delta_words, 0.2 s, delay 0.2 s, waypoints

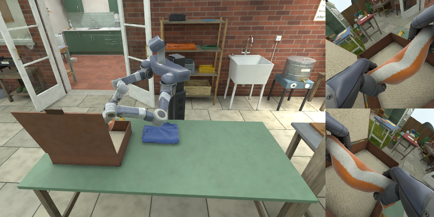R -403 739 1107, 3 99 -16, -99 1 -13, 22, tips 15 28 125, 21 66 126, 4 64 125, -13 60 122, -28 61 109. L -408 739 934, 4 99 16, 98 -1 -18, 21, tips 16 -28 125, 21 -64 125, 4 -64 125, -13 -59 122, -28 -61 110. Base. Camera 1744, -1 52 85, 100 2 0

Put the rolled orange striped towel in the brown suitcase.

R left 4 down 6 near 3 close 3t500501500i500498499m500500500r500500500l500501500 L left 4 down 5 near 2 close 1t499498499i500501500m500499500r500500500l500499500 B500500500
